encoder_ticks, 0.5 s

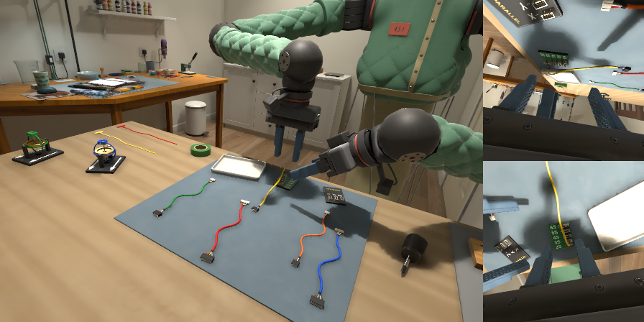R joints 73 37 -82 99 -105 89 -123, 787 -124 84, 0 0 -100, 7 -100 0, 35. L joints 45 22 -46 88 88 -74 124, 812 -58 76, -11 -78 -61, 99 -15 1, 80. Torso joints 701. Camera 1342 119 338, -75 -50 -43, -58 81 6
2873,2474,1111,3179,855,3058,647,35,2557,2295,1523,3045,3050,1204,3458,80,701

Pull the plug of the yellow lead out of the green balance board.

2873,2474,1111,3178,855,3058,646,35,2465,2291,1555,3117,2984,1358,3558,80,701
